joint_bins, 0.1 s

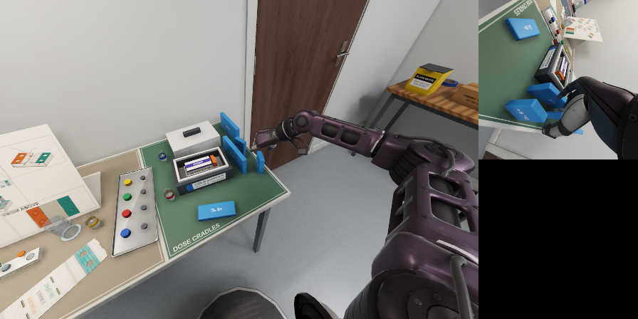R joints 78 62 -84 93 107 -43 -73, 555 -223 119, 46 -3 -89, 11 99 3, 37, tips 12 5 104, 13 73 106, 5 37 63, -8 33 56, -18 33 50. Torso joints 631. Base. Camera 128 -24 552, 66 -18 -72, -26 -96 0

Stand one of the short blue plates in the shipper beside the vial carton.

128 128 128 128 128 128 128 116 128 128 128 128 128 128 128 128 128 128 128 128 128 128 128 128 128 128 128
